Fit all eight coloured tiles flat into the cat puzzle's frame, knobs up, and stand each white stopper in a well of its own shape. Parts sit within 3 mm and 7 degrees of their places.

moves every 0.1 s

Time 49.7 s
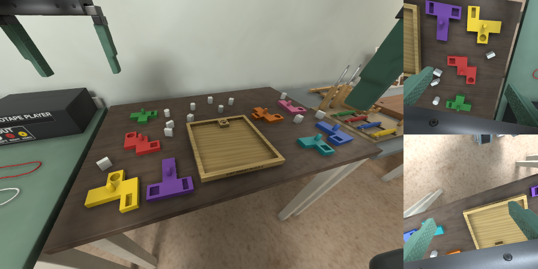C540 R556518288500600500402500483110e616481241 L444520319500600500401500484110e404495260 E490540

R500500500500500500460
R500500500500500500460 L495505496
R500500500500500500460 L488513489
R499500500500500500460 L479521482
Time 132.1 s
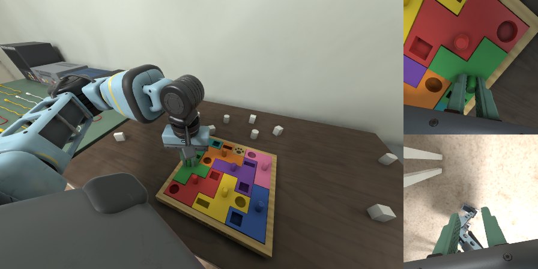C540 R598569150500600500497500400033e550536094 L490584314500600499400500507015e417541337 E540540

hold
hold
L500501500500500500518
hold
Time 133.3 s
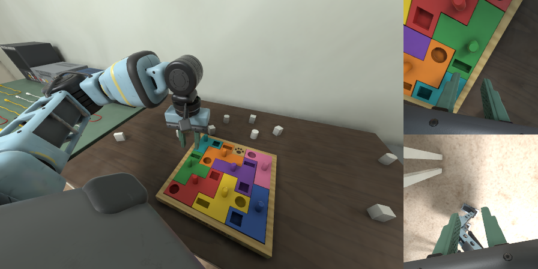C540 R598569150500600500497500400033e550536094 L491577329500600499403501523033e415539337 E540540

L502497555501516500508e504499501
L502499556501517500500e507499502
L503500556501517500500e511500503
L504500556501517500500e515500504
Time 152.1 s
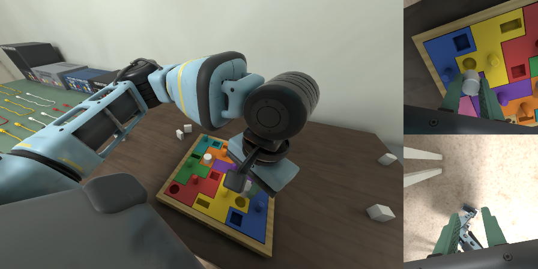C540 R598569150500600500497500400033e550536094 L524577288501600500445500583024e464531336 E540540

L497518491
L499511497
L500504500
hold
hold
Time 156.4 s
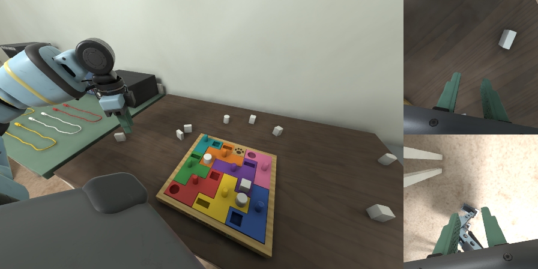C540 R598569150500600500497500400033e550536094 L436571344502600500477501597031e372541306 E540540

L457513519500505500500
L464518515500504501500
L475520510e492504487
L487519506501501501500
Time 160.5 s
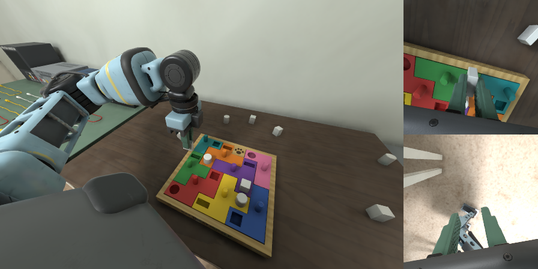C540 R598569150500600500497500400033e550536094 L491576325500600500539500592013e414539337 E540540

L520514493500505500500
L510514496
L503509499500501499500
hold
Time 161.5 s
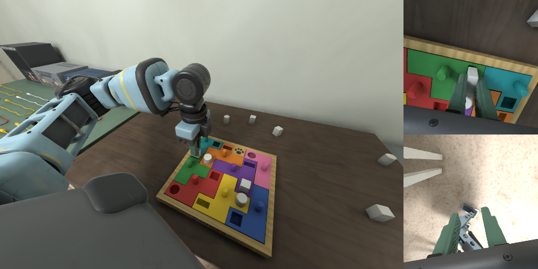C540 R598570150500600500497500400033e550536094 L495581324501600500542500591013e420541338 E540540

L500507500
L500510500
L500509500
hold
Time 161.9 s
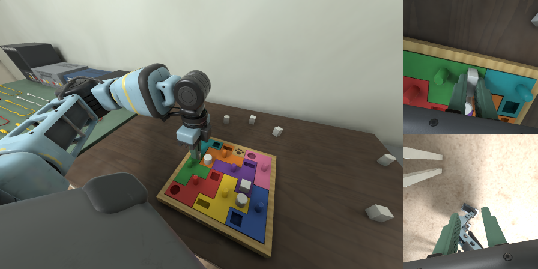C540 R598570150500600500497500400033e550536094 L495585324501600500542500591013e419543338 E540540

L500502500
hold
hold
L500500500500500500518
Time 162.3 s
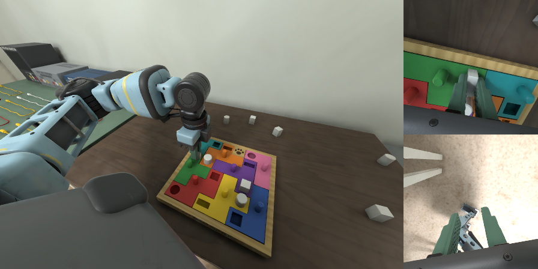C540 R598570150500600500497500400033e550536094 L495586324501600500542500591013e419543338 E540540

hold
hold
hold
L500498500
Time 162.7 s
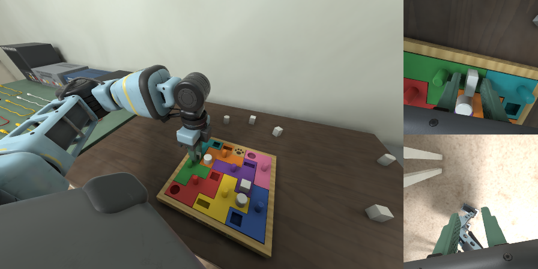C540 R598570150500600500497500400033e550536094 L495586324501600500542500591031e419543338 E540540

L500489500
L499479503500498500500
L497476511500495500500
L495478520500492500500
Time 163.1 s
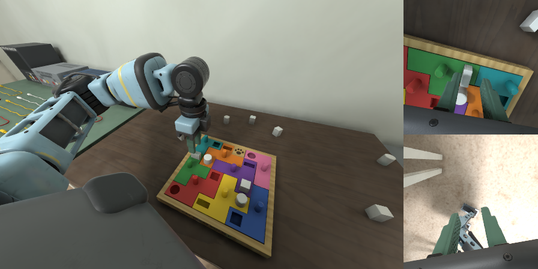C540 R598570150500600500497500400033e550536094 L494577327501600500537500593031e419540338 E540540

L493484531500488500500
L491490538500485500500
L489496542500484500500
L489499543500483500500
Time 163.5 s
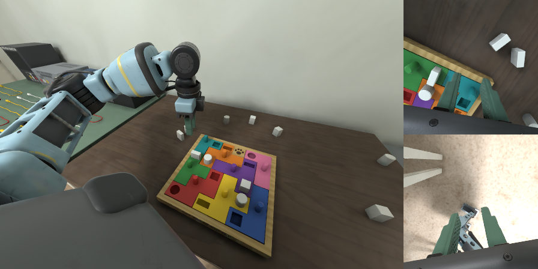C540 R598570150500600500497500400033e550536094 L491573342501600499519500598031e416539337 E540540

L490503543500483501500
L490507542500483501500e499499500
L491512537501485500500
L493516530501488500500
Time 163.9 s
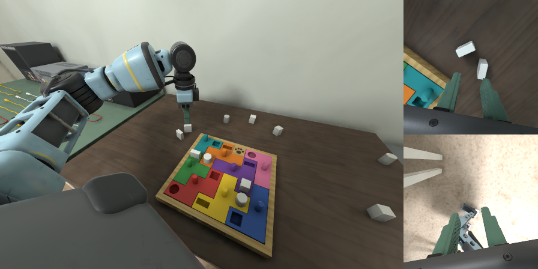C540 R598569150500600500497500400033e550535094 L486576361501600499492501600031e414539337 E540540

L495518519501493500500
L498517509501497500500
L499510503
hold
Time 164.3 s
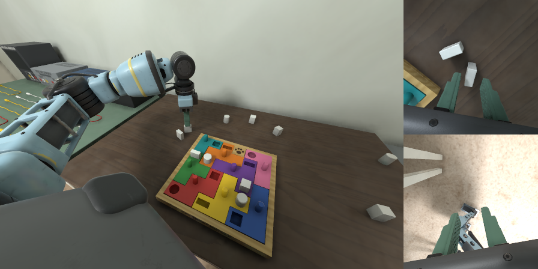C540 R598569150500600500497500400033e550535094 L485582365501600500487500599031e414541337 E540540

hold
L501505499
L501510499
L500513500499501500500
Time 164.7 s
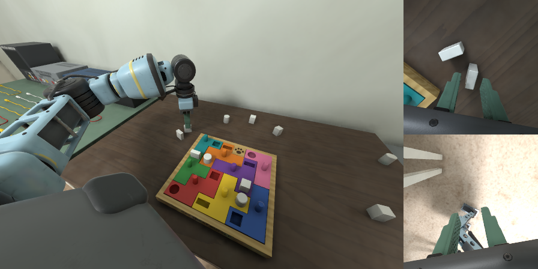C540 R598569150500600500497500400033e550535094 L485584364501600500487500599031e414542337 E540540

L500513501
L500511500
L500508500
L500504500
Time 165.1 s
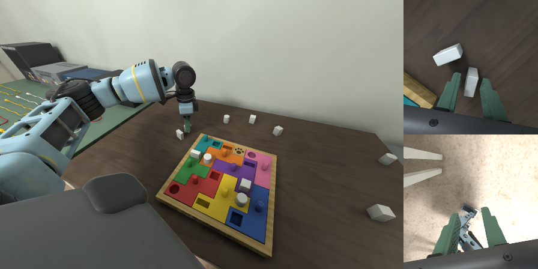C540 R598569150500600500497500400033e550535094 L485589365501600499488501599031e414544336 E540540

hold
hold
L500500500500500500469
hold
hold
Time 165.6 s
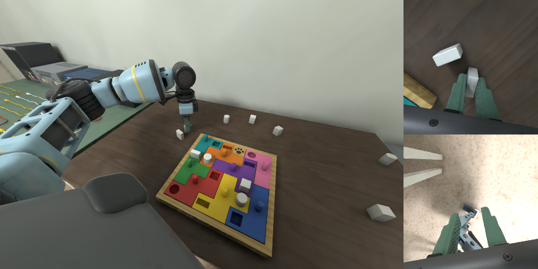C540 R598569150500600500497500400033e550535094 L485589365501600499488501599013e414544336 E540540

hold
hold
hold
L501488499
L503476498500501500500
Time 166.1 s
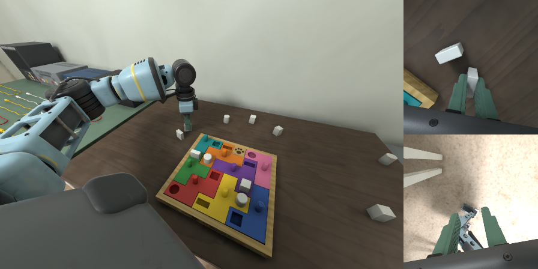C540 R598569150500600500497500400033e550535094 L486585364501600499488501599013e414543336 E540540

L510470492500504500500
L518470485500507500500e515488504
L528475478500511500500e521488505
L535483472500515500500e528491506
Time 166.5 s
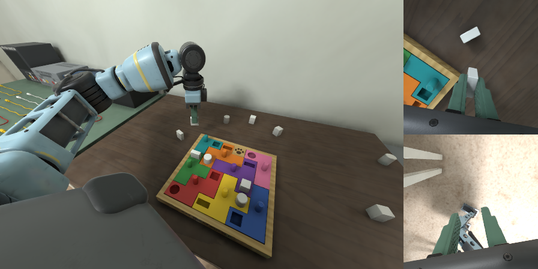C540 R598569150500600500497500400033e550536094 L495574357501600499502501600013e420539338 E540540

L539492468500517500500e532495506
L540497467500517500500e534497505
L540501467500517500500e535497503
L539503469500516499500
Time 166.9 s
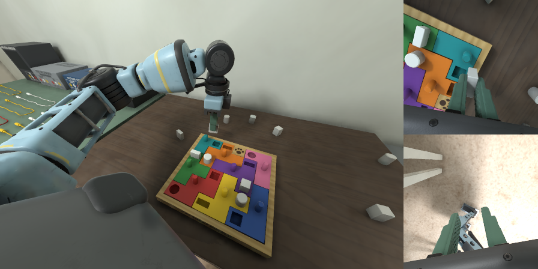C540 R598569150500600500497500400033e550535094 L510573344500600499524500597013e435537340 E540541

L534509472500514499500
L527514477500512500500
L517515486500508500500
L508515494
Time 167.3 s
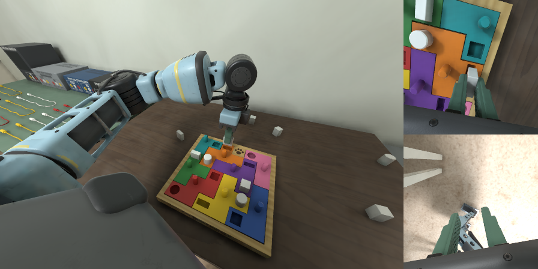C540 R598570150500600500497500400033e550536094 L523579334500600499542500591013e446540340 E540540

L502510498
hold
hold
hold
L500502501500501500500
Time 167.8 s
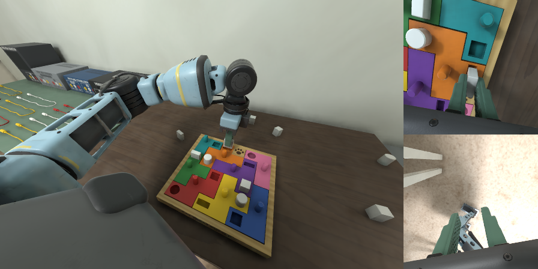C540 R598570150500600500497500400033e550536094 L523581334500600499542500591013e447541340 E540540

L500504501
L500506500
L499507500
L499509500
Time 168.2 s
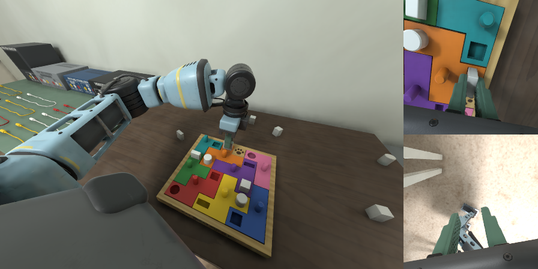C540 R598570150500600500497500400033e550536094 L523584334500600499542500591013e446542341 E540540

L500509500
L500506500
hold
hold
E492500
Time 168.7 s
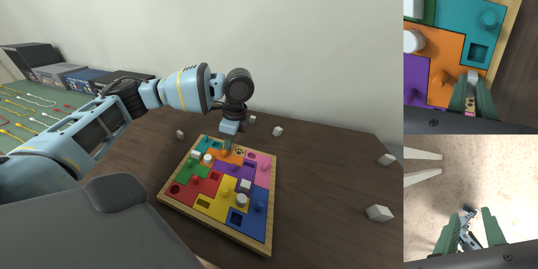C540 R598570150500600500497500400033e550536094 L523586334500600499542500591013e446543341 E540540

E469500
E436500
E404500
E383500
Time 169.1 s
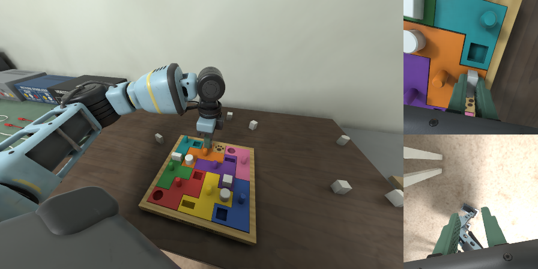C540 R610570167500600500513500401033e571536104 L506586336500600500527500596013e429543330 E531540

E380500
E395500
E427500
hold
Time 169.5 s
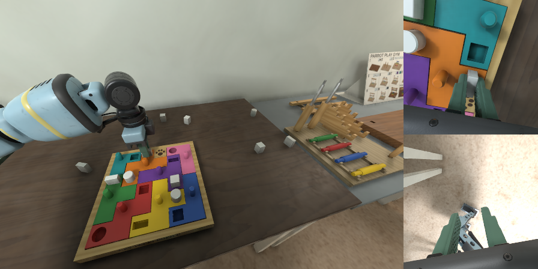C540 R626570232500600500561500421033e625536158 L451586325501600500475500597013e388543281 E500540

hold
hold
hold
hold
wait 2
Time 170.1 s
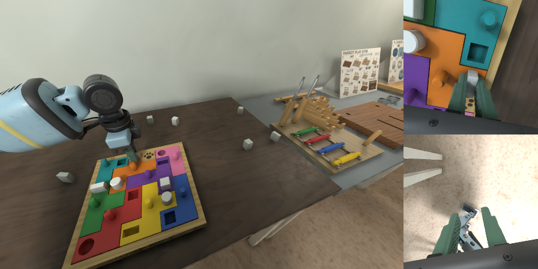C540 R626570239500600500566500425033e629536165 L446586322501600500469500595013e385543275 E497540

R495502511500501500506 L500500500500500500518
R488504522e511484520 L500498500
R483505532500502500500e517482531 L500489501e499492501
R479506538500503500500 L498477499e499486499
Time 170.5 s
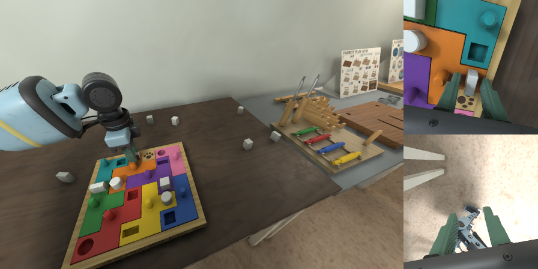C540 R622571248500600500564500423039e633530173 L446583322501600500469500595031e385542275 E497540

R477507543500503500500 L493469495e496485496
R475507544500503500500 L486468489e489487490
R473506544500503500500 L476474481e481490482
R472505544500503500500 L467482474e471490471
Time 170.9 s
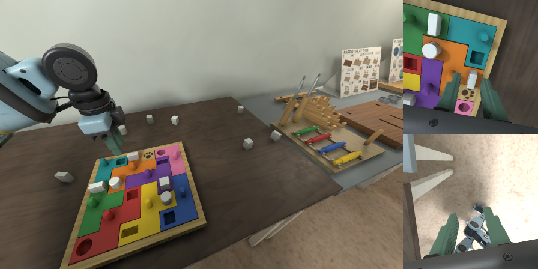C540 R610574267500600499561500420039e644531199 L439570317500600500469500595031e380536270 E497541

R472505544501503499500 L463491470e468490464
R471505543501503500500 L462498466e467498460
R470504543500503500500 L462499464e469502457
R469504542500503500500 L463501463
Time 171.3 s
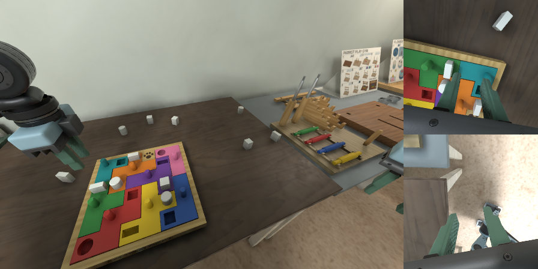C540 R599576284500600500557500418039e645542230 L425568305501600500469500595031e366534253 E497540

R468503542501503500500 L464500463
R467503541501503499500e478515558 L465500461
R466502540500502499500e476504552 L466499460
R465501539500502500500e475494546 L467500460
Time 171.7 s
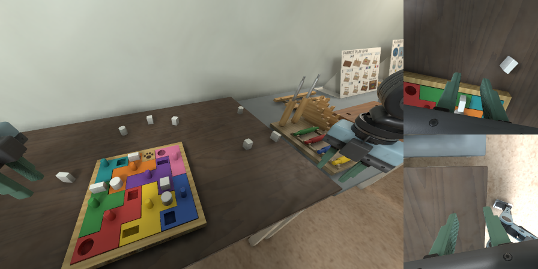C540 R583578305500600499553499415039e636549256 L407568286501600500469500595031e356537231 E497540

R464502539500503500500e474487541 L469500459500500499500
R464501539501503500500e470487540 L469500457
R463500538501503500500e470488536 L471500456
R462501536501503500500e467488534 L472501456
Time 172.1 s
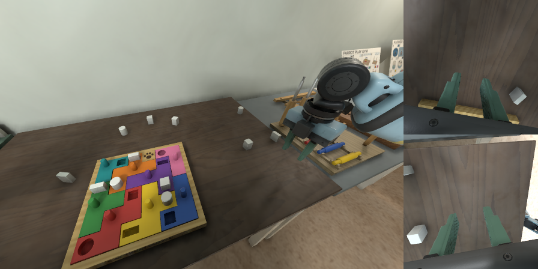C540 R567578322501600499549499413039e623543274 L393568267502600501469500595031e354541205 E497540

R462501536501503501500e464491532 L474500456e508507442
R462502535501503501500 L475500454e514500436
R464506532501503500500 L476500453e521493433
R469509527500502500500 L478500453e529485435
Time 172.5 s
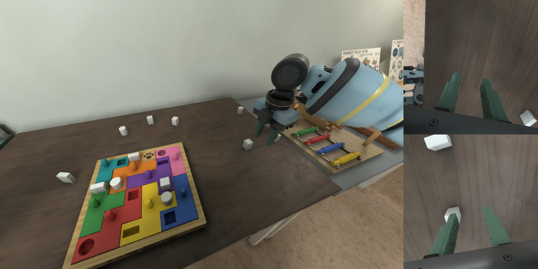C540 R550580337501600500545499411039e606541287 L382569247502600501469499595031e360543178 E497540

R479512519500502501500 L481500457e532484443
R488512511 L485499463e533483452
R494508505 L489499471e528485465
L492499479e519494478
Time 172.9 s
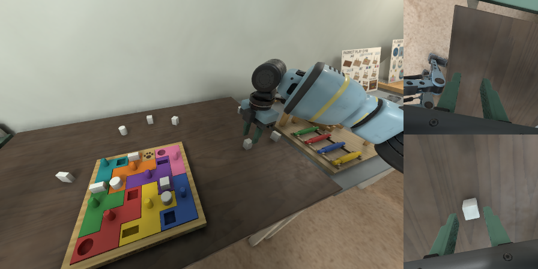C540 R543584343500600499543499410039e598542291 L375568231502600501469499595031e373535156 E497540

L496500489e509499491
hold
hold
hold
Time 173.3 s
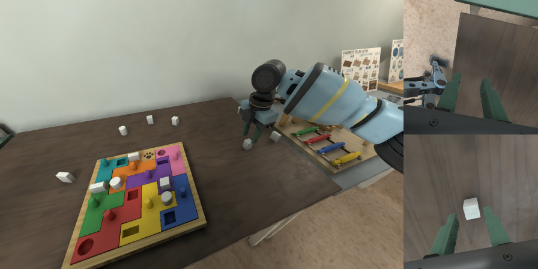C540 R544584343500600500543500410039e599542291 L374569228502600501469500595031e376535153 E497540

R501505499
R501510499
R501512499
R500512500
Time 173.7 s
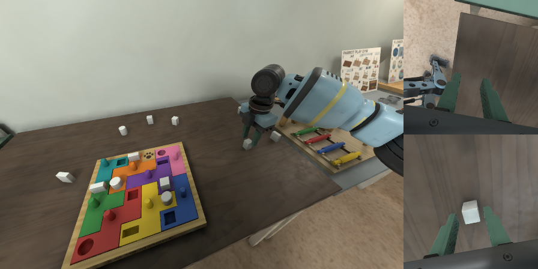C540 R544588342500600500543500410039e599544291 L374569228502600501469500595031e376535153 E497540

R500510500
R500507500
R500504500
hold
